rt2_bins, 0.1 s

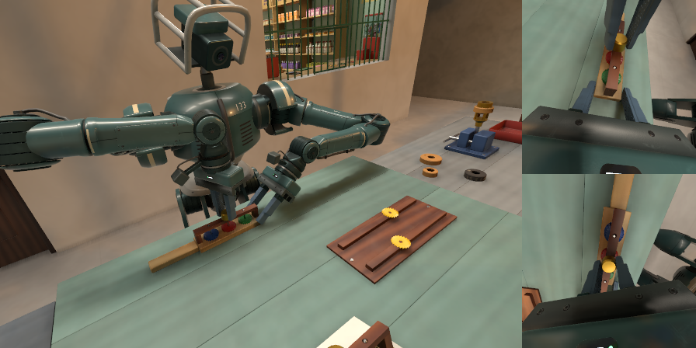R 341 -87 61, 1 0 -100, -86 -51 -1, 25. L 332 -11 21, 10 -79 -61, -99 -13 0, 47. Base. Camera 833 -189 415, -82 33 -47, 42 90 -10

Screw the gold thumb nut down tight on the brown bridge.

0 128 128 128 129 128 86 225 128 128 128 128 128 128 170 128 128 128
